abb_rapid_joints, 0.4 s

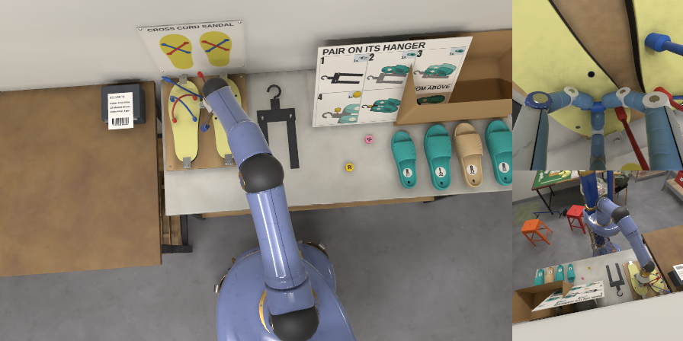R joints 9 64 13 65 -17 42 -6, 695 -32 793, 17 -2 -98, 96 22 17, 14, tips 0 -15 132, 12 7 133, -14 8 134. Torso joints 537. Base. Camera 230 20 2160, 16 -6 -98, -37 -93 -1
MoveAbsJ [9.4,64.3,12.6,65.1,-17.1,42.3,-5.9], vmax, fine, tool0;
g_MoveTo 14.2;
Set_thumb [0.0,-15.0,131.7];
Set_index [12.4,7.4,133.3];
Set_middle [-13.6,8.1,133.6];
Set_torso [537.3];
Set_base [0.0,0.0,0.0];

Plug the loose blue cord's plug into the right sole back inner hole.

MoveAbsJ [9.3,64.7,12.6,64.8,-17.1,42.0,-5.8], vmax, fine, tool0;
g_MoveTo 0.0;
Set_thumb [0.0,-14.0,129.9];
Set_index [5.4,3.6,127.9];
Set_middle [-5.7,3.5,127.8];
Set_base [0.1,0.0,0.0];
